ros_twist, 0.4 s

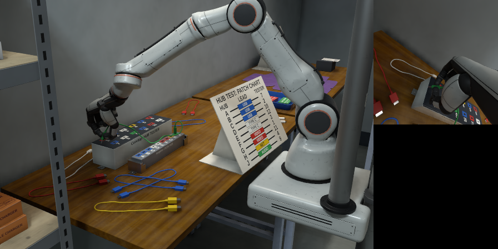R 751 159 989, 4 -13 -99, 100 -8 5, 0, tips 25 54 154, 26 80 156, 9 64 89, -15 61 79, -31 60 72. Base. Camera -219 1150 1560, 50 -79 -36, -84 -54 1

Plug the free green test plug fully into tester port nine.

twist: {linear: {x: -0.017, y: -0.260, z: 0.061}, angular: {x: -0.81, y: -0.06, z: 0.01}}
gripper: {position: 0.000}
thumb: {thumb_x: 0.000, thumb_y: 0.000, thumb_z: 0.000}
index: {index_x: 0.000, index_y: 0.000, index_z: 0.000}
middle: {middle_x: 0.000, middle_y: 0.000, middle_z: 0.000}
ring: {ring_x: 0.000, ring_y: 0.000, ring_z: 0.000}
little: {little_x: 0.000, little_y: 0.000, little_z: 0.000}
cmd_vel: {linear: {x: 0.000, y: 0.000}, angular: {z: 0.000}}
